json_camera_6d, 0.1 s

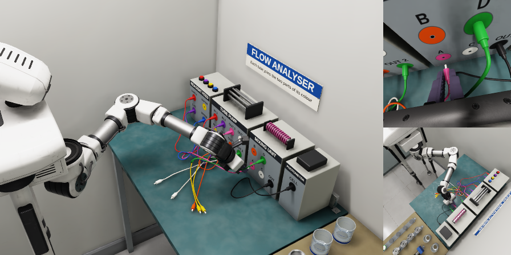R 193 153 1436, 55 45 71, 49 51 -70, 10. Base. Camera 1028, 0 -81 -58
{"arm": {"position": [0.193, 0.153, 1.436], "rotation": [0.677, -0.733, -0.059, 0.494, 0.512, -0.703], "gripper": 0.010}, "base": [0.000, 0.000, 0.000]}

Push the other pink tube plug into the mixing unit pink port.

{"arm": {"position": [0.194, 0.152, 1.436], "rotation": [0.680, -0.731, -0.054, 0.494, 0.511, -0.704], "gripper": 0.000}, "base": [0.000, 0.000, 0.000]}
